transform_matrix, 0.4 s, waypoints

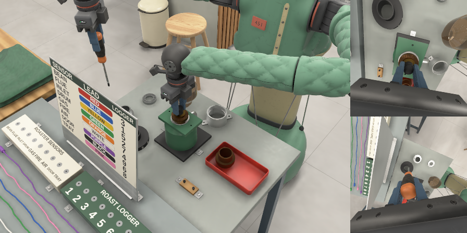R 768 -306 402, 0 1 -100, -91 -41 -1, 29. L 683 -87 166, 0 -1 -100, -99 17 0, 23. Camera 1343 394 989, -55 -42 -72, -56 83 -5
right matrix: 0.408 -0.913 0.004 0.768 -0.913 -0.408 0.007 -0.306 -0.005 -0.006 -1.000 0.402; gripper: 0.029
left matrix: -0.166 -0.986 0.001 0.683 -0.986 0.166 -0.007 -0.087 0.007 -0.002 -1.000 0.166; gripper: 0.023

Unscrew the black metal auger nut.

right matrix: 0.410 -0.912 0.006 0.768 -0.912 -0.410 0.005 -0.305 -0.002 -0.008 -1.000 0.403; gripper: 0.023
left matrix: 0.692 -0.722 -0.001 0.683 -0.722 -0.692 -0.002 -0.084 0.001 0.002 -1.000 0.166; gripper: 0.000
